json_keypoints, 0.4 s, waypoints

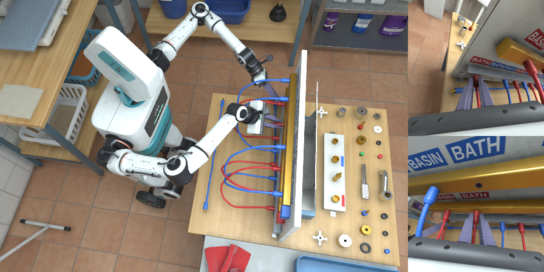R 621 126 983, 59 36 -72, 15 -93 -34, 15. L 596 311 873, 70 -33 -63, 13 -81 58, 15. Base. Camera 607 -512 2159, -20 38 -90, 95 31 -8
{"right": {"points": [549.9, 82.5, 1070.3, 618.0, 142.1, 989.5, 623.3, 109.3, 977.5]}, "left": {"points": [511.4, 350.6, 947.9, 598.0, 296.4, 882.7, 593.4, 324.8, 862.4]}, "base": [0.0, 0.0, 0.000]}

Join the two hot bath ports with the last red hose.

{"right": {"points": [567.4, 89.7, 1071.9, 642.1, 133.1, 988.0, 644.9, 113.9, 983.0]}, "left": {"points": [524.6, 356.8, 946.2, 614.3, 309.0, 881.7, 611.8, 325.2, 869.5]}, "base": [0.3, 0.1, 0.000]}
